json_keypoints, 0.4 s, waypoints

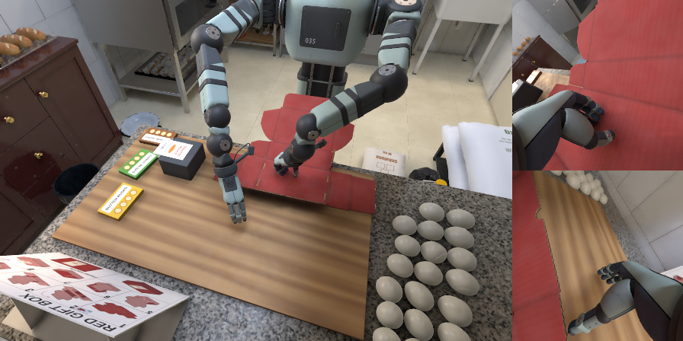R 622 -125 804, -12 0 -99, 84 53 -10, 81, tips 13 -11 103, 18 89 104, 3 90 105, -11 90 102. L 429 -13 779, -7 22 -97, 47 87 17, 28, tips 12 -18 104, 18 -59 105, 4 -57 104, -10 -57 101. Base. Camera 1075 95 1514, -63 -22 -75, -31 95 -2
{"right": {"points": [636.9, -125.3, 922.6, 579.5, -151.4, 808.8, 664.3, -98.3, 798.3], "thumb": [12.7, -10.8, 102.9], "index": [17.9, 89.1, 103.8], "middle": [3.2, 89.6, 105.2], "ring": [-10.9, 89.9, 102.2]}, "left": {"points": [436.6, -39.7, 895.8, 439.9, 7.7, 783.1, 417.5, -33.6, 775.1], "thumb": [12.5, -17.7, 104.5], "index": [17.9, -59.4, 104.8], "middle": [3.8, -56.5, 103.5], "ring": [-10.3, -57.2, 100.9]}, "base": [0.0, 0.0, 0.000]}

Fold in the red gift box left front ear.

{"right": {"points": [638.9, -125.5, 920.5, 581.1, -151.7, 806.9, 665.8, -98.5, 796.1], "thumb": [12.8, -10.4, 102.8], "middle": [3.2, 89.8, 105.2]}, "left": {"points": [438.2, -38.4, 884.9, 442.3, 12.8, 773.3, 417.6, -33.1, 763.8], "thumb": [12.4, -17.6, 104.4], "index": [17.2, -61.9, 105.6], "middle": [2.7, -65.6, 106.3], "ring": [-11.0, -65.2, 102.7]}}
